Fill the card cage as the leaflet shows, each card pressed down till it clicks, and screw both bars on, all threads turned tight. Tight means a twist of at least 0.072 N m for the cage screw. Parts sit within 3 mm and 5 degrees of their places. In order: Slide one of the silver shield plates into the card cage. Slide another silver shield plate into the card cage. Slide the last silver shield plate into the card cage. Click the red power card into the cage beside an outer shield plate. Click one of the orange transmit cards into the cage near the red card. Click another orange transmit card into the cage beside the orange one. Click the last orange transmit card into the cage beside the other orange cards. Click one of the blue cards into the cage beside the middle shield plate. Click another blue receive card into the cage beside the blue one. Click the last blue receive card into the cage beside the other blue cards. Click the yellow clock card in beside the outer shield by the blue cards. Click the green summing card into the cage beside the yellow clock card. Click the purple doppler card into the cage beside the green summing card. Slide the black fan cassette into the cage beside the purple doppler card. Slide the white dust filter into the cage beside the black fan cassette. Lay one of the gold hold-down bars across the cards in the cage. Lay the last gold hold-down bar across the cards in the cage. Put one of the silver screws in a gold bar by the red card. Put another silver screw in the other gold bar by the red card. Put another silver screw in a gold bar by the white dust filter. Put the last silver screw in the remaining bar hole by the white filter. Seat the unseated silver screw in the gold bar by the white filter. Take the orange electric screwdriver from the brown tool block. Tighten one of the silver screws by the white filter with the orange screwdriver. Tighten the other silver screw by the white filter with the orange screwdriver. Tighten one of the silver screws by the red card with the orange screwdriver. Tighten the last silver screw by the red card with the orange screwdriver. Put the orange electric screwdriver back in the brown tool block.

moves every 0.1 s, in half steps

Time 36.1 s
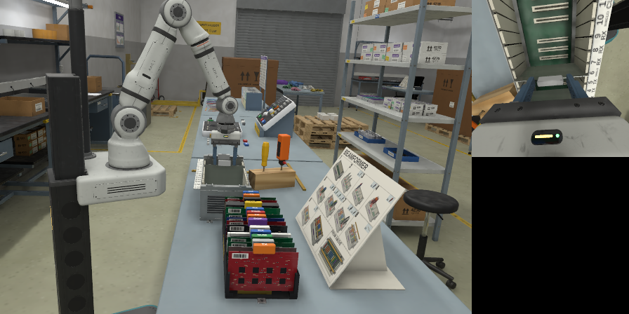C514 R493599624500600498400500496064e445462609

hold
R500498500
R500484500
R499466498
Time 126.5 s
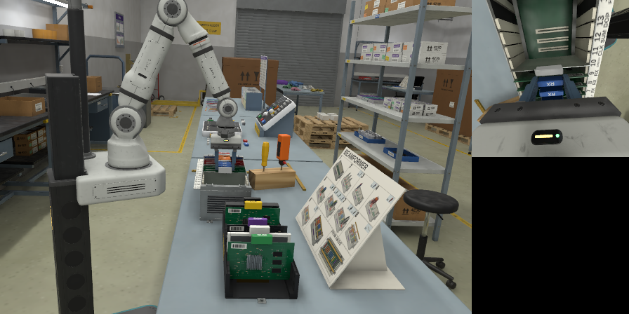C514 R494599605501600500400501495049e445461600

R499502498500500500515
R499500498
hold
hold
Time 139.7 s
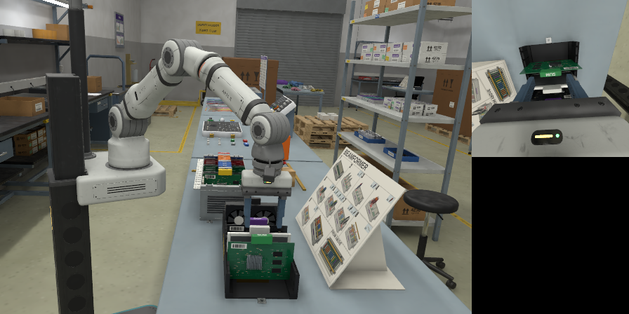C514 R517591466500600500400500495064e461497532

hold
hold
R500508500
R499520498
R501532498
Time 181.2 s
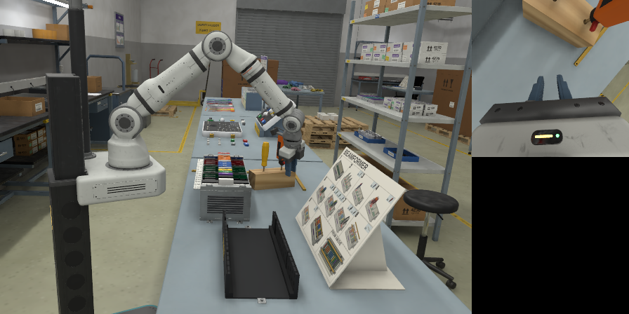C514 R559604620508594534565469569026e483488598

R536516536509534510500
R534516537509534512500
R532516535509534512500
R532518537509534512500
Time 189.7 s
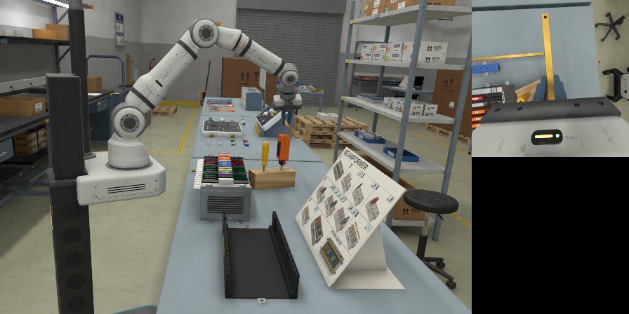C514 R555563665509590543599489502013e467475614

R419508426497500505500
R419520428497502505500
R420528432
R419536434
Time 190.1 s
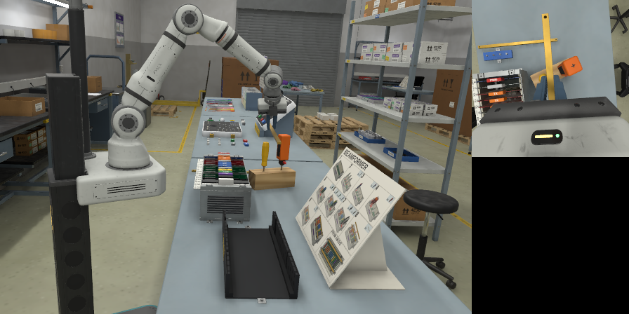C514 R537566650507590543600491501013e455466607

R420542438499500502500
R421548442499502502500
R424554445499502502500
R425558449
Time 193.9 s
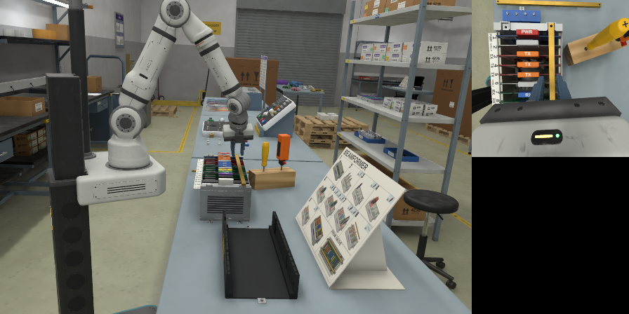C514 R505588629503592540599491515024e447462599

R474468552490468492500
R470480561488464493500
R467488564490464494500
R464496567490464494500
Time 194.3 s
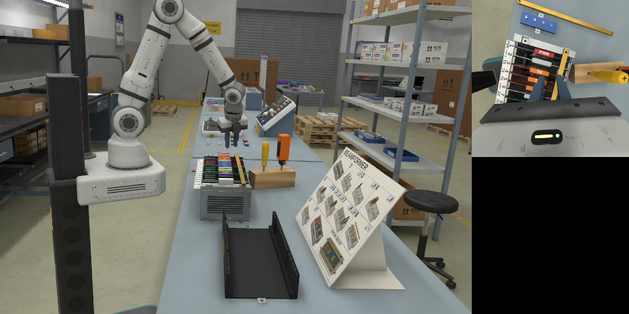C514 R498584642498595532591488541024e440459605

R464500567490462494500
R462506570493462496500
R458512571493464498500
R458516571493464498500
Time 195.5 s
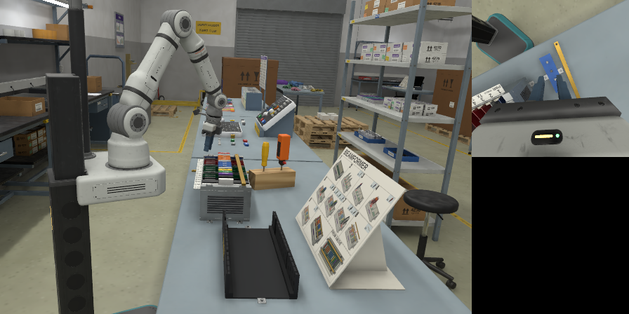C514 R472601685484598507527497596024e443469636

R474550552497462503500
R479552547497464505500
R486552541497468505500
R491540529499476504500
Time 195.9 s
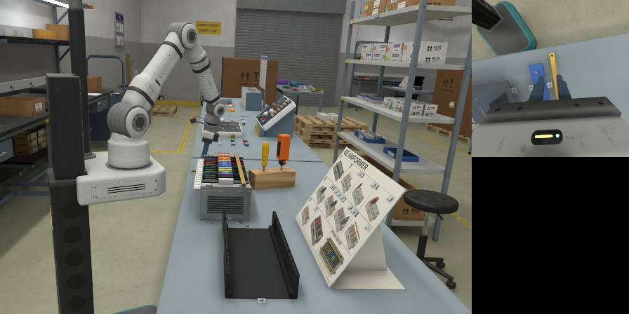C514 R468613695480598500501500600024e447479649

R494524516501486502500
R498510507502494499500
R501502502502498499500
hold
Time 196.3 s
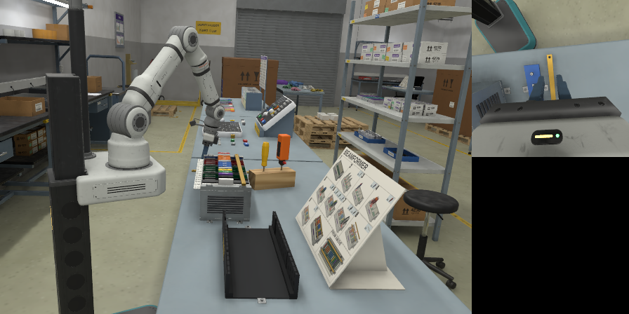C514 R468615697479598500496500600024e448482652

R500500500500500500500
hold
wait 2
R511496501
R525492502
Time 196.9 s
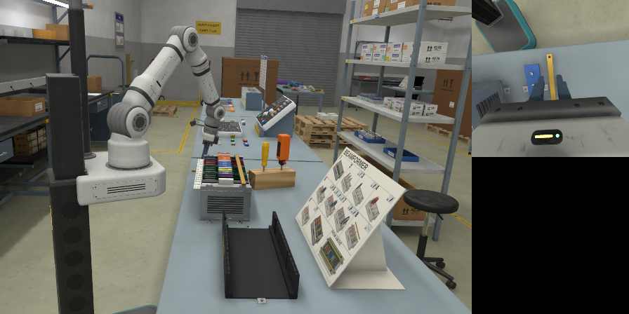C514 R468615697479598500496500600024e448482652

R549494506
R568498509
R585506509
R590516505
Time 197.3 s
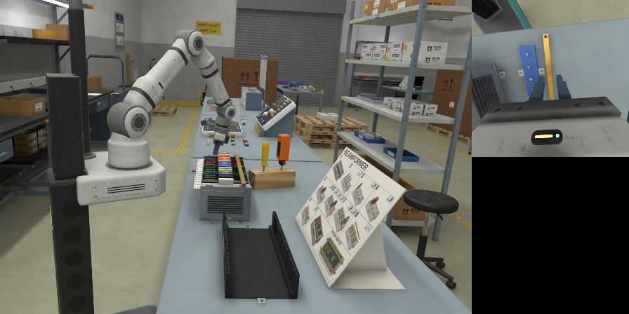C514 R483614699479598500496500600024e455486652

R594522503500498500500
R592528503
R583532501
R570534500
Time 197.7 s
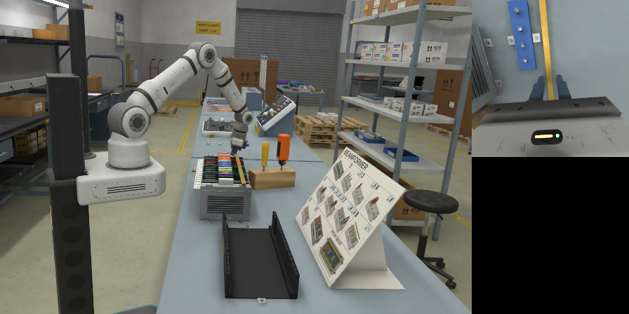C514 R502620699479598499495500600024e467497653

R548526502
R527516501
R513506501
R504502501
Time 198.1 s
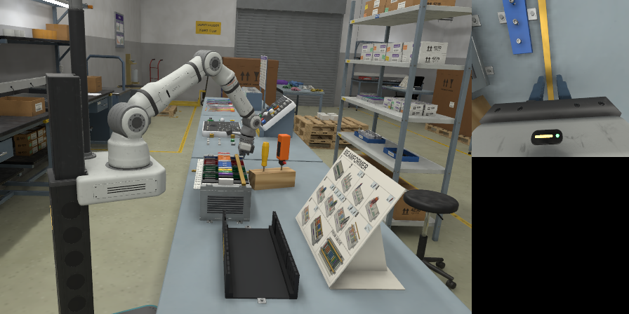C514 R510624699479598499495500600024e471503654

hold
R500500500
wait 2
R499502498
R499506498
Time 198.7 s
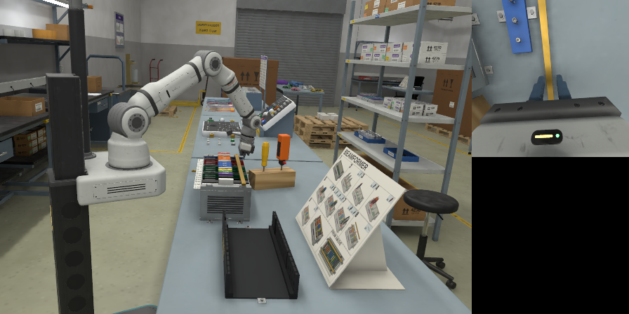C514 R510625699479598499495500600024e471503654

R501510496
R501510496
R499510498
R499510498
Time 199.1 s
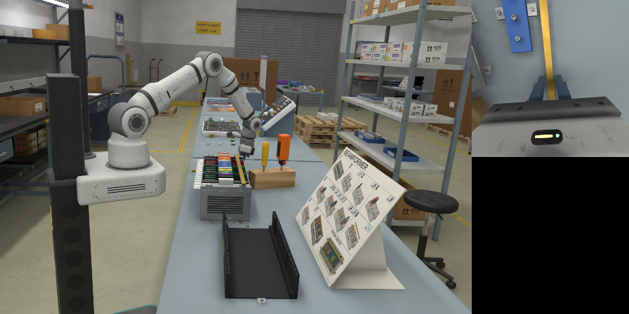C514 R510627699479598499496500600024e472505654

R500510500
R500510500
R500510500
R500512500
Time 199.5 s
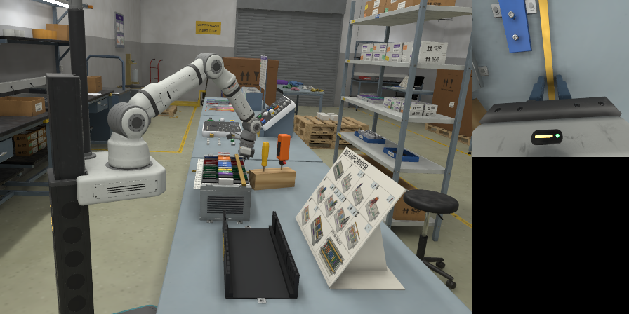C514 R510629699479598499495500600024e473506655

R500512500
R500500500
hold
hold
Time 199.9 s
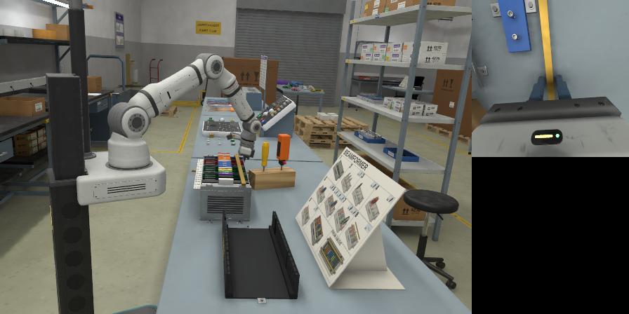C514 R510629699479598499495500600024e473506655

hold
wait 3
R500498500500500500476
hold
hold
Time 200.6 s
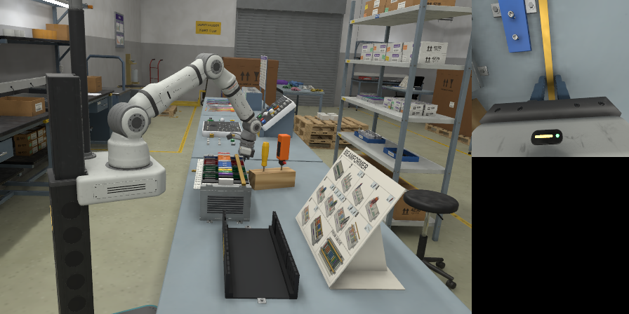C514 R510629699479598499495500600016e473506655

hold
hold
hold
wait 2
R498486501
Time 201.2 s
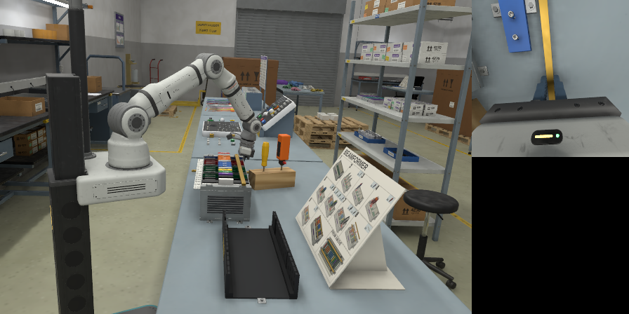C514 R510629699479598499495500600013e473506655

R498468499
R494450493500496500500
R491436488500490500500
R484418479501484498500
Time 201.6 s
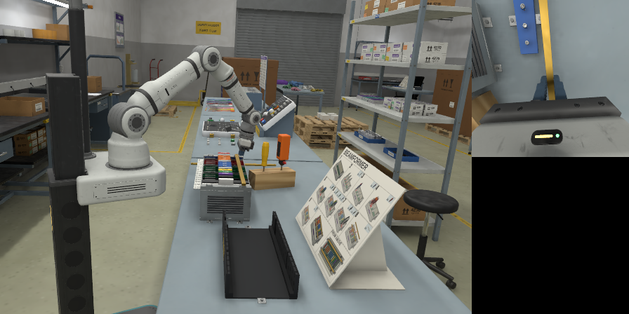C514 R509617697480598499490499600013e469499652

R475404469501478498500
R471398460501472498500
R471402454501468498500
R474414447499466498500
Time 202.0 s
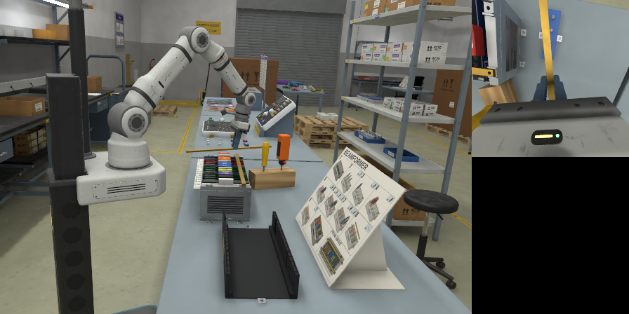C514 R504598689483598497472498596013e459482642

R475428443499464498500
R476440438499462498500
R476448432499462498500
R475460428499462498500
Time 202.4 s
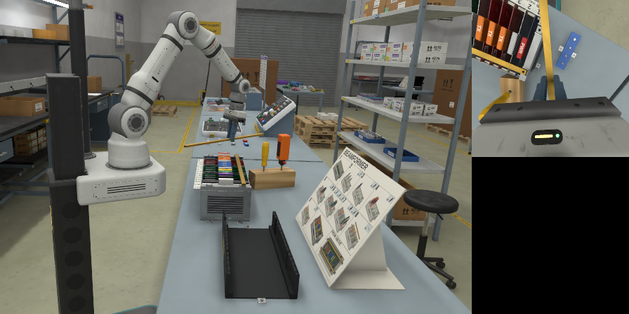C514 R498585676486599493446499584013e449470632

R474472424499462498500
R474480422498462499500
R473486420498462499500
R470492417498462501500
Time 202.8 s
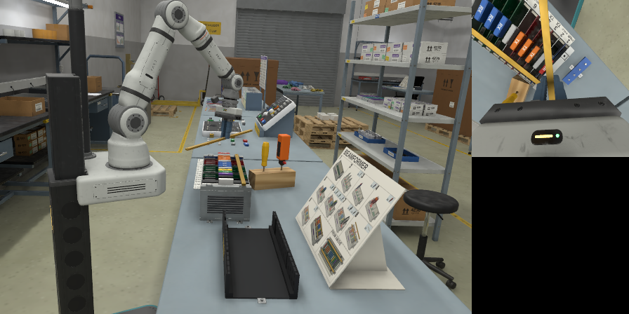C514 R492580657491599488422500562013e440463621

R470496415496462501500
R469500413496462501500
R469506413496462501500
R472510414496462501500
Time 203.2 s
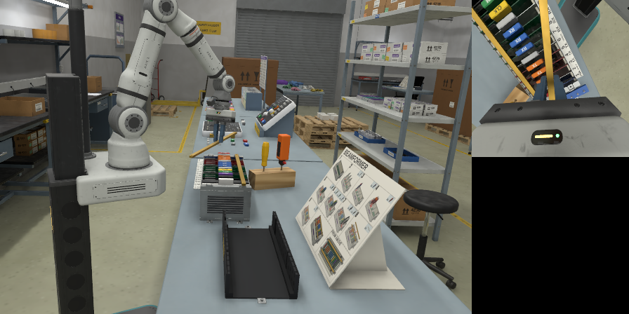C514 R485580637495599484407501536013e432458612

R475514418496462501500
R477524419494464502500
R479532421494464502500
R485536436496468501500
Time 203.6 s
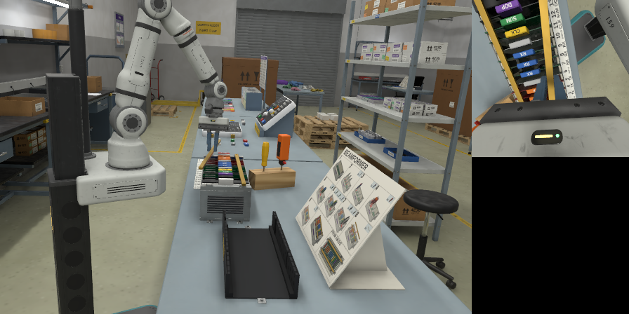C514 R480586620499598481400500509013e428456606

R490536455496474501500
R495532474496484501500
R499524488498492501500
R501514496
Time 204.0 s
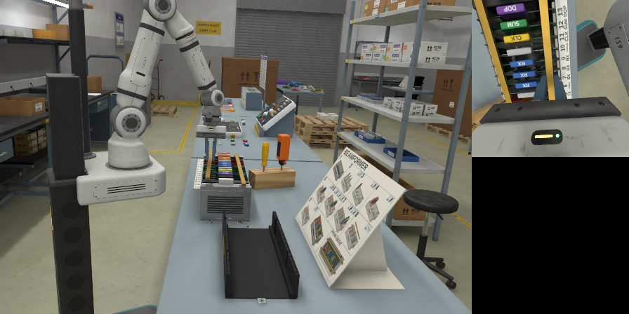C514 R479593615500598479400500498013e432457607

hold
R500500500
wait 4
R500506500500498500500
R500514500500496500500
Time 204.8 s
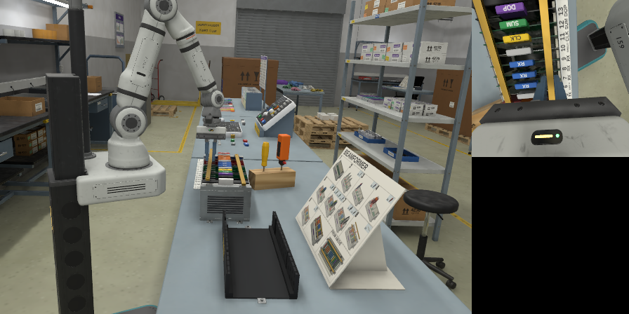C514 R479594615500598479400500498013e433458607

R501514502
R500512500498498501500
R500510500
R500510500
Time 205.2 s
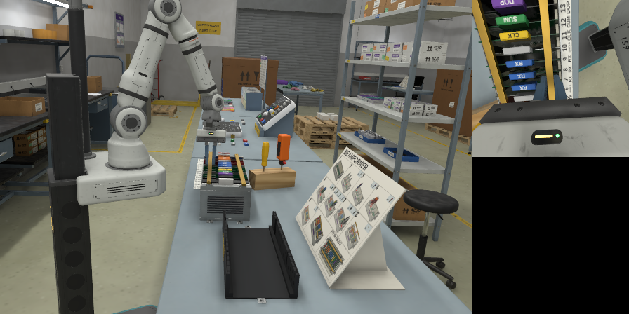C514 R480597615500598479400500496013e437459609

R500510500
R500508500
R500506500
hold
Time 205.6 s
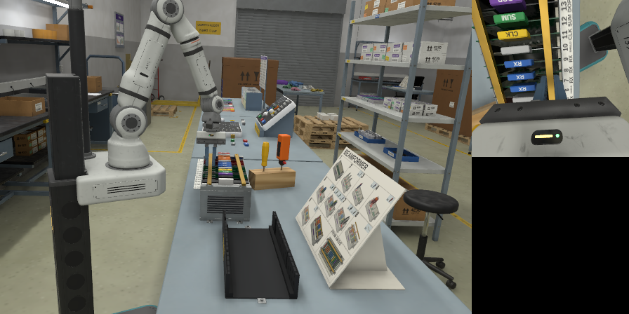C514 R480598615501598478400500496013e438459609

hold
R500502500
R500500500502500499511
hold
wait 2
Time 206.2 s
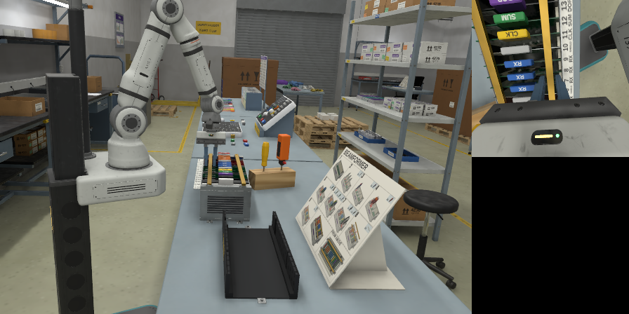C514 R480598615501598479400500496020e438459609

R500498500
R499486502
R500474508
R501462518499506498500
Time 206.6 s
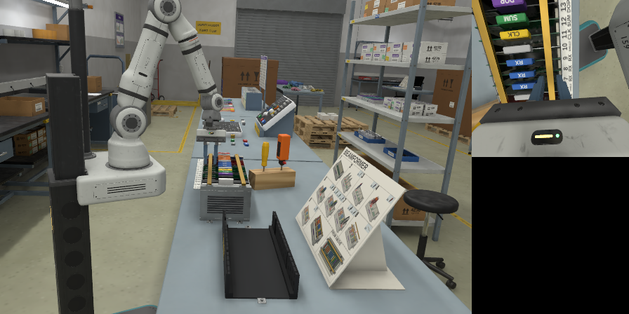C514 R480595616501598479400500496024e435458608

R500456533501514498497
R502458549503522495500
R505468561505530495500
R508478570507534494500
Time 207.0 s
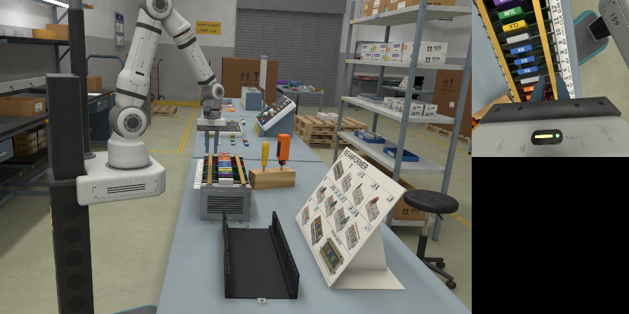C514 R480587626501598481401504512021e429456608

R511486574507536494500
R510492572505536495500
R511496567505534497500
R511502567507534496500
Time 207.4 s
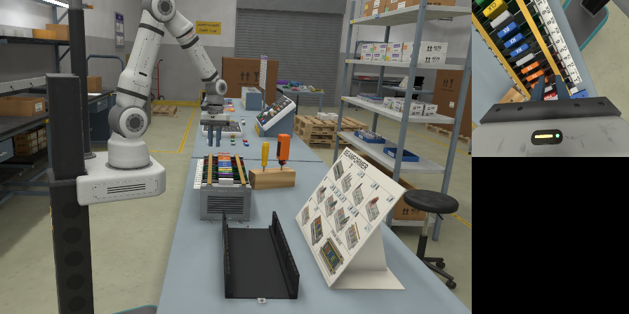C514 R482585642501599484408507538021e431458613

R511506567507536494500
R511508567505536495500
R511512565505534497500
R510518563507534496500
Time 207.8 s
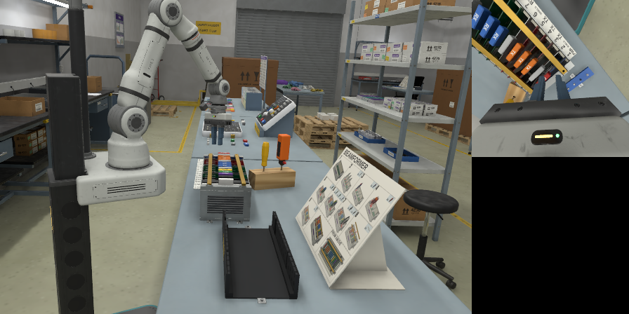C514 R485587656500599488422508562021e436461621

R509522560507534496500
R508526556505536497500
R508530554505536497500
R507534550506534498500
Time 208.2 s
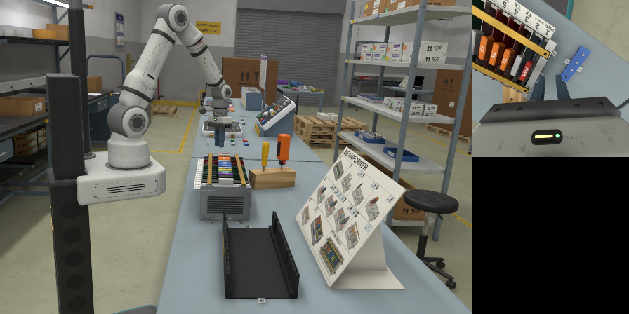C514 R487592669501600492441507581021e441465629

R505536544506534498500
R504540538506534498500
R506544538506536498500
R507552535506536498500
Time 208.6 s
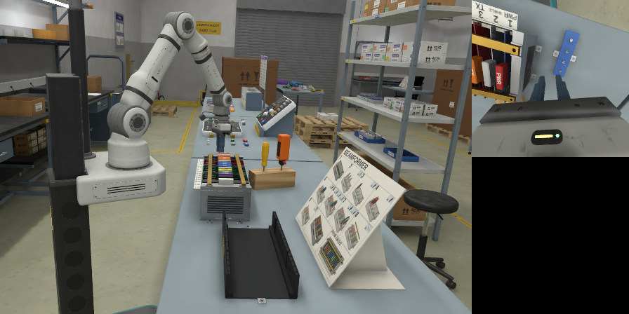C514 R488601678500600495465504594021e446471637

R509562533506534498500
R507564527506532498500
R507558521506530498500
R507542513504522499500
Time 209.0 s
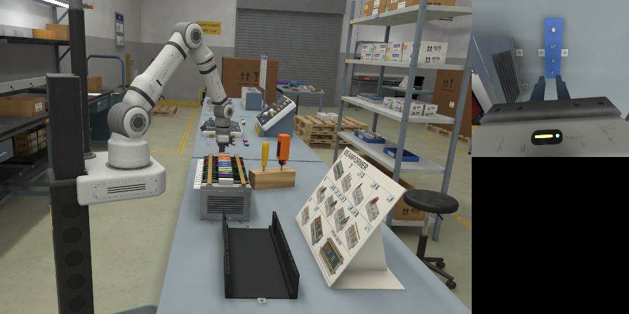C514 R490615684500600499489501599021e453480645

R504528507502514499500
R501514504
hold
hold
hold
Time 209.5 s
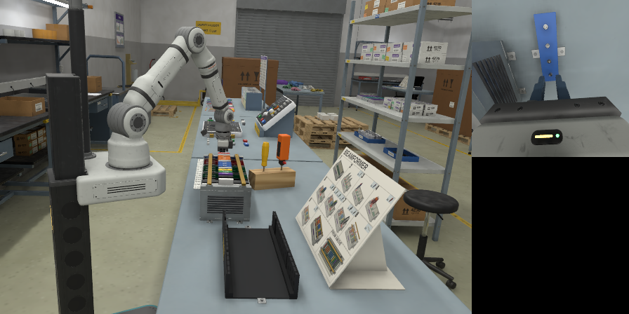C514 R490619685500600500496500600021e455482647

hold
R502510499
R502520499
R500524500
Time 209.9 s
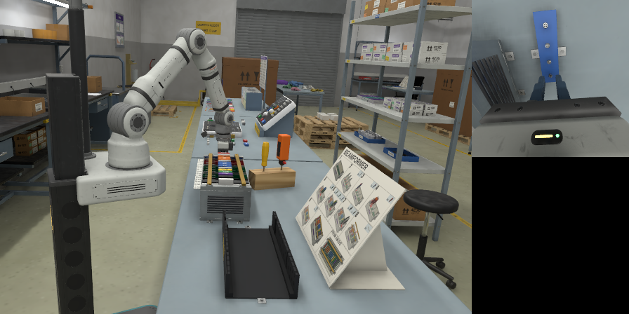C514 R490622685500600500495500600021e456484648

R500524500
R500522500
R500518500
R500510500
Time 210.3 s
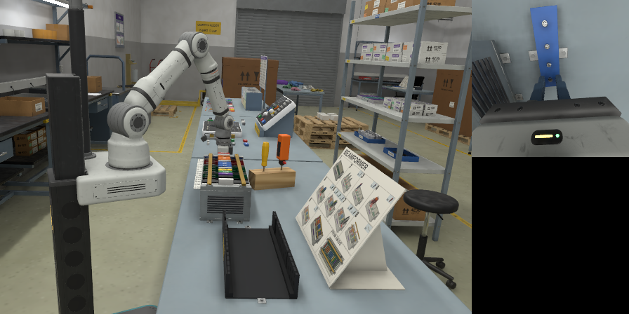C514 R490626685500600500495500600021e458487650

hold
hold
R500500500500502500479
hold
R500498500500500500500
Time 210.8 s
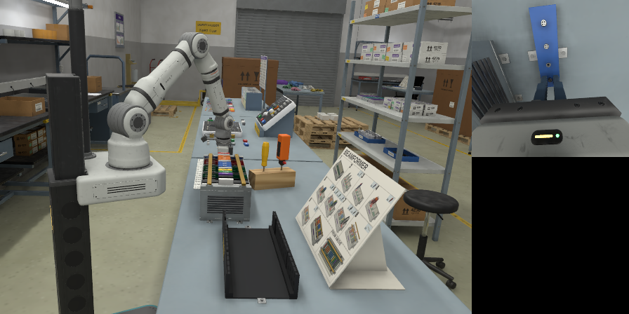C514 R490626685500600500496500600012e458487651

hold
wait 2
R499498498
R499486498
R500470500
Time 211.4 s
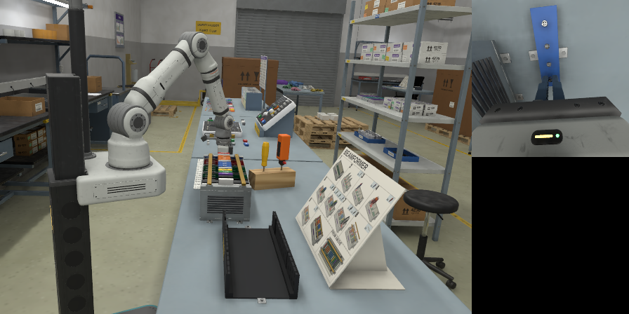C514 R490626685500600500496500600008e457486650

R507452494
R517434485
R525418475
R531408467
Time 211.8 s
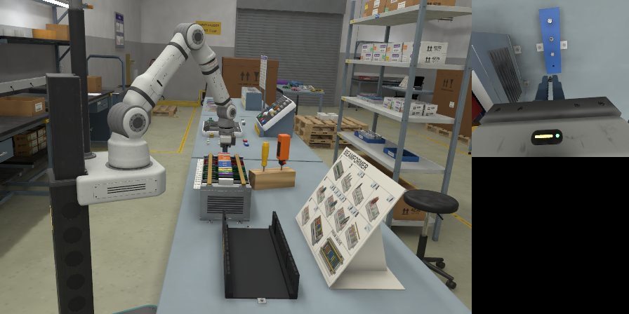C514 R494611682500600500496500600008e453478642

R535410452
R535420437
R536442424
R538466422
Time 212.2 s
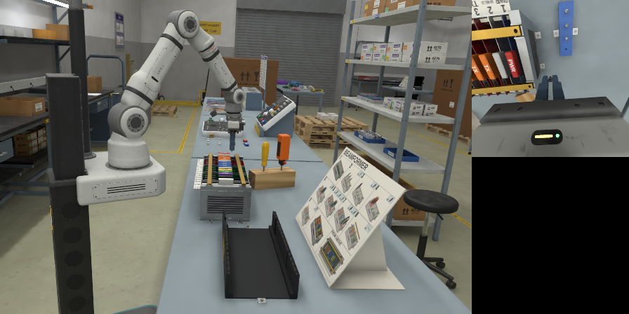C514 R502594669500600500496500600008e449469629

R530486441
R519496462
R508500481
R502500493
